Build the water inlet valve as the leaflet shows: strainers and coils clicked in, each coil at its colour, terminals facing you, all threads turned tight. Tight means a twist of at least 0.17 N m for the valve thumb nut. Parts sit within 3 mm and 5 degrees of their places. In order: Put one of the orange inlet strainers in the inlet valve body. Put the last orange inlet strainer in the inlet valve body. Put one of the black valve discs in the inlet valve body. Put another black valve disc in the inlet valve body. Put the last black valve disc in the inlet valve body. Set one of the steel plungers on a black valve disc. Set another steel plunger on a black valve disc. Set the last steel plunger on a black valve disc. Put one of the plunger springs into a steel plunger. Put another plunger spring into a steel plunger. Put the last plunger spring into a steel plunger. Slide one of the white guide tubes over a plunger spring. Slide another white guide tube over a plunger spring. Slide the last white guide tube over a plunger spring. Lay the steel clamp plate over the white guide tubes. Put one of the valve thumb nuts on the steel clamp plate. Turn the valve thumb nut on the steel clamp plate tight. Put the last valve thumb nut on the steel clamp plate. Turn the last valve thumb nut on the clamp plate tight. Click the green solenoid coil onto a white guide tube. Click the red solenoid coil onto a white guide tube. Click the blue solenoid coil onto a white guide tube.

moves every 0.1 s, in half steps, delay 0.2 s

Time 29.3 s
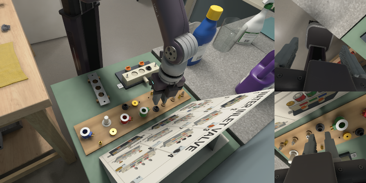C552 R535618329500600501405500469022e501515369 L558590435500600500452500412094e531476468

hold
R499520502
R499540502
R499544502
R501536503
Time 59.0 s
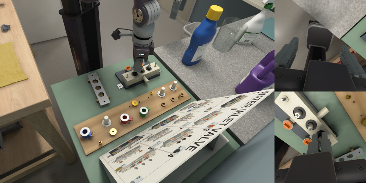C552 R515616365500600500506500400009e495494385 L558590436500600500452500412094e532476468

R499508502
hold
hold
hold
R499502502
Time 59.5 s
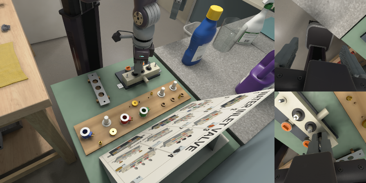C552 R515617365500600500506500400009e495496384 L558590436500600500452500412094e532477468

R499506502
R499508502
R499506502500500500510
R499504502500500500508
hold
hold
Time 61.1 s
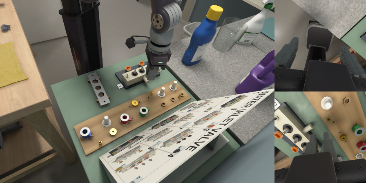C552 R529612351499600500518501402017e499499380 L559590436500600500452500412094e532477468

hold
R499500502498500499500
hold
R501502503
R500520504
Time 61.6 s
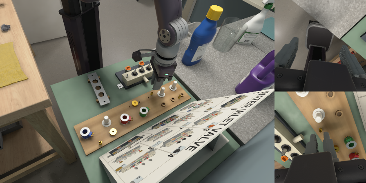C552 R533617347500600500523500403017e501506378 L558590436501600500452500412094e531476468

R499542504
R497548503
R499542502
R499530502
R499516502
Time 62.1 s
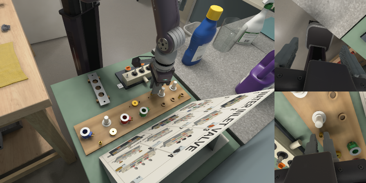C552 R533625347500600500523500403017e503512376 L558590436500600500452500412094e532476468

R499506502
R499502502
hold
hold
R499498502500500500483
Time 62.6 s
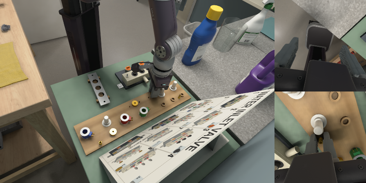C552 R533630347500600500523500403017e504516375 L558590436500600500452500412094e531476468

hold
hold
hold
R499494504
R499468504
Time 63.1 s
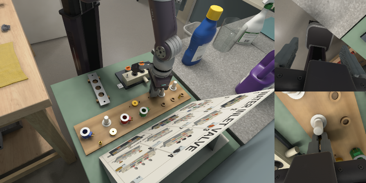C552 R533630347500600500523500403008e504516375 L558590436500600500452500412094e532476468

R498436506
R497414520500502500500
R493412540500506500500
R489438570501512503500
R487468598501518503500
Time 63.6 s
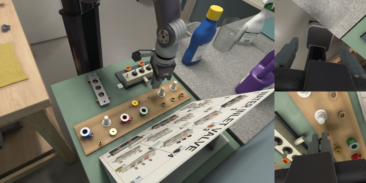C552 R533617349501600499521499402008e502506378 L558590436500600500452500412094e532476468

R486486606502518501500
R486496599502516501500
R488508566502510501500
R493516531502506501500
R496512511
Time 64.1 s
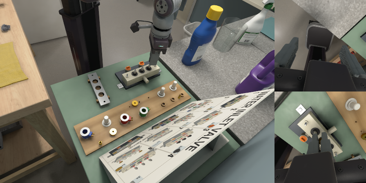C552 R530611373500600499507499400008e501493392 L558590436500600500452500412094e532477468

R499504504
hold
hold
R499500502
R500504500
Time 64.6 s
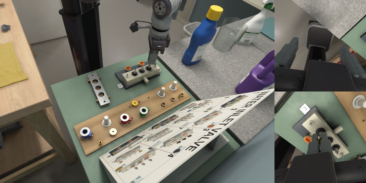C552 R530613375500600500505500400008e502494393 L558590436500600500452500412094e532477468

R500508500
R500508500
hold
R499500502
hold
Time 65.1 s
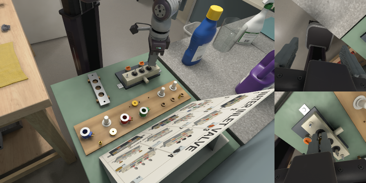C552 R530615375500600500505500400008e503495393 L558590436500600500452500412094e532477468

hold
R497504501
R497510501500500500510
R497508501500500500508
R497496501
R496470499
R492450488
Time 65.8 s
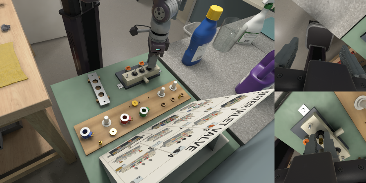C552 R530617375500600500505500400017e504497392 L558590436500600500452500412094e532476468

R479454460500510500500
R464472431500518500500
R456490413500524500500
R453500408500528500500
R453502408500530500500
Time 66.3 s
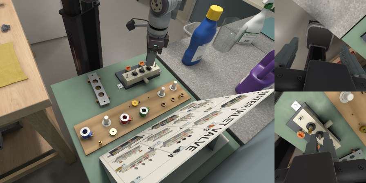C552 R525608366500600500499500400016e497491389 L558590436500600499452500412094e532476468

R455504410499530502500
R455504410497530501500
R453504410497530501500
R453502408497530501500
R453504408497530501500
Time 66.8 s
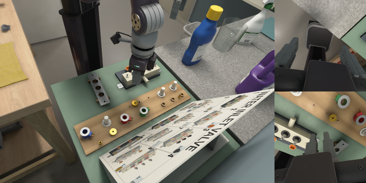C552 R513609341500600501472501404016e488495375 L558590436500600500452500412094e532476468

R453504410497528501500
R453504410497528501500
R455504408497530501500
R455504408498530499500
R455506410498528499500
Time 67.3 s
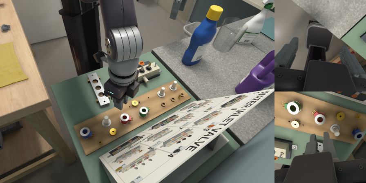C552 R500610316500600501447501415016e480504362 L558590436500600499452500412094e532476468

R458514418497526501500
R470528444497520501500
R483540470497512501500
R495528490
hold
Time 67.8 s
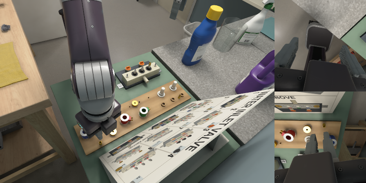C552 R490614294500600501428501430016e473522352 L558590435501600500452500412094e532476468

hold
R499498504
R499502502
R497522501
R497542501
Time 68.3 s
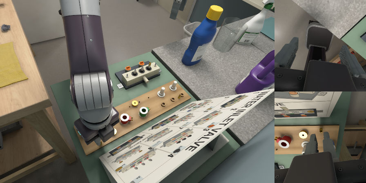C552 R489617293500600500427500432016e473526351 L558590436500600500452500412094e532476468

R499548502e501540492
R499542502e500538494 Le502500494
R499530504
R499518504
R499506504
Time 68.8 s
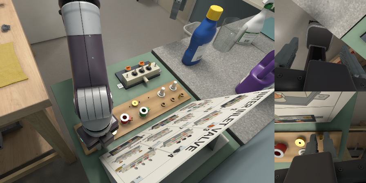C552 R489627292500600500427500432016e473535350 L558590435500600500452500412094e532476468

R499502504
R499500502
hold
hold
R499496504500500500484
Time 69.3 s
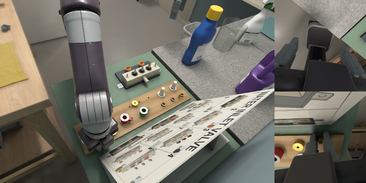C552 R489631292500600500427500432016e473538350 L558590436500600500452500412094e532476468

hold
hold
hold
R499492502
R499468502
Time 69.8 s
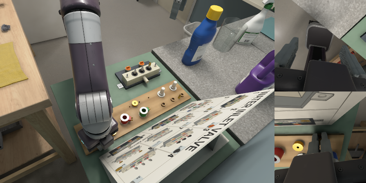C552 R489631292500600500427500432008e473538350 L558590436500600500452500412094e532476468

R500438504
R504414517
R511408534
R522428562
R533458587
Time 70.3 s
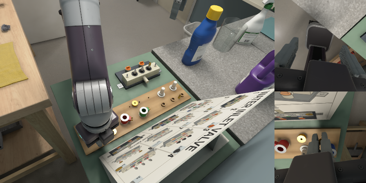C552 R489620293500600499427499432008e473526351 L558590435500600500452500412094e532476468

R539480600
R542492603
R542496605
R542496605
R540496605
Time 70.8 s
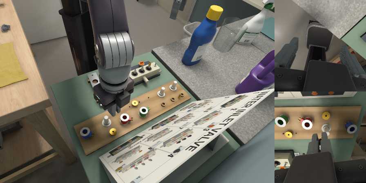C552 R498609314500600499427499432008e479503361 L558590436500600500452500412094e532476468

R540496605
R542496603
R542496603
R542496605
R540498603
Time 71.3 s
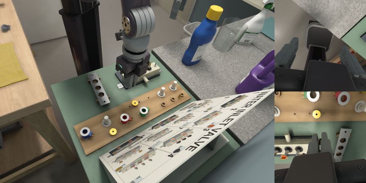C552 R510609341499600499427499432008e488493374 L558590436500600500452500412094e532476468

R538504598
R534510585
R520518555
R507522522
R500514506
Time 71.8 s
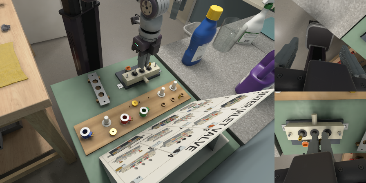C552 R520610366499600499427499432008e497490387 L558590436500600500452500412094e532476468

hold
hold
hold
R501502503
R501504503
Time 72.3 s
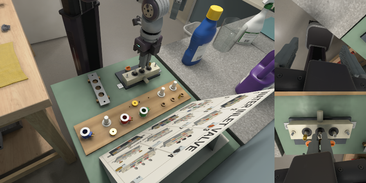C552 R521613369500600500427500432008e499492388 L558590436500600500452500412094e532476468

R499508502
R499508502
R499504502
R499500502
hold
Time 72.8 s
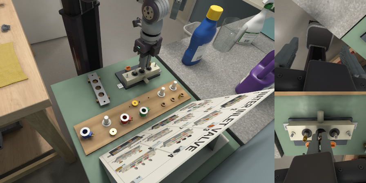C552 R522615369500600500427500432008e500493387 L558590436500600500452500412094e532476468

hold
R499504502
R499510502500500500510
R497506501498500499508
hold
R499498502
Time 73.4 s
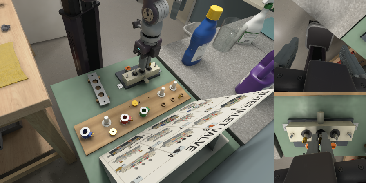C552 R522616369500600501427500432018e500495387 L558590436500600500452500412094e532476468

R502494501
R505470498
R514448492500506500500
R536456479500534500500
R556476465500566500500
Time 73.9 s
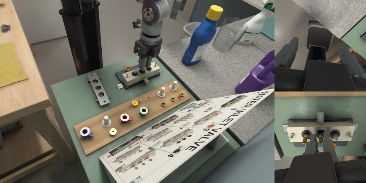C552 R522614368500600500427500432016e500493387 L558590436500600500452500412094e532476468

R564494460502582501500
R564502460500588500500
R563506462498590499500
R562506461498590499500
R562504461499588497500
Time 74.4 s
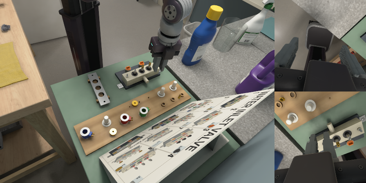C552 R536608359499600500401499483016e503495386 L559590436500600500452500412094e532476468

R563506462499588497500
R563510462498590499500
R560516465498584499500
R544530474499560497500
R523542485499534497500
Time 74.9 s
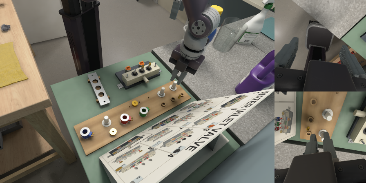C552 R553610348499600501422499563016e511509381 L558590436501600500452500412094e532476468

R508530495498516499500
hold
R499500504
hold
hold
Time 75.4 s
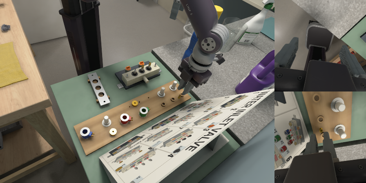C552 R560618344499600501446499584016e514522379 L558590436500600500452500412094e532476468

hold
R497520501
R497542501
R497550503
R497542501
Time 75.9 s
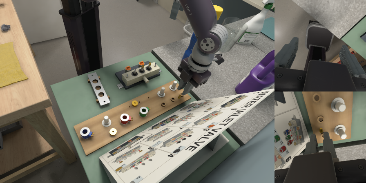C552 R560619344500600500445499584016e514523379 L558590436500600500452500412094e532476468

R499528502
R499516502
R499508502
R499502502
hold
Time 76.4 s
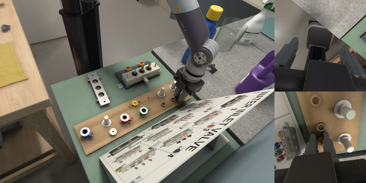C552 R560630344499600501445499584016e515532378 L558590436500600500452500412094e532476468

R499498504498500499484
hold
hold
hold
R497492501
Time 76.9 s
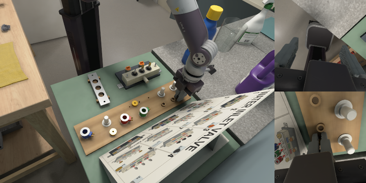C552 R560630344500600500445500584008e515532379 L558590436500600500452500412094e532476468

R497466501
R497436503
R484414509502496501500
R467406515502490501500
R436430527502480501500
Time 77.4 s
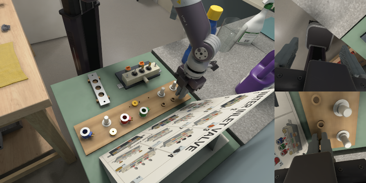C552 R560624344500600499445501584008e514526379 L558590436500600500452500412094e532476468

R410462541501472503500
R395484546501468503500
R393492545501468503500
R393494545501466503500
R395496546501466503500
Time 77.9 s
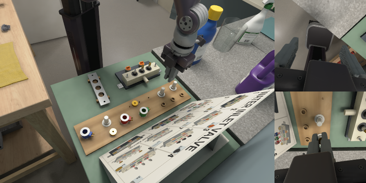C552 R542609352501600499430501571008e505500382 L558590436500600500452500412094e532476468

R400500544501468503500
R411508539501472503500
R443518526502484501500
R476524512502494501500
R492516504
